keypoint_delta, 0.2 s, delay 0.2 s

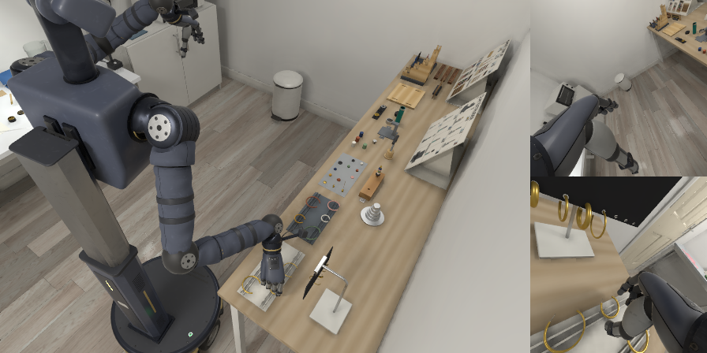R 67 1103 504, 0 100 -1, 8 -1 -100, 35, tips 15 12 124, 15 80 125, 6 43 73, -10 40 65, -21 39 59. L -248 623 1188, 0 100 0, -43 0 -90, 96, tips 15 12 123, 21 -106 124, 4 -106 125, -13 -107 122, -28 -104 102. Base. Camera 1945, 2 74 67, 100 -3 0

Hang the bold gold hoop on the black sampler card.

R500501499502501506499501497t500498500i500504500m500500501r500500501l500500501 L500500500 B500500500
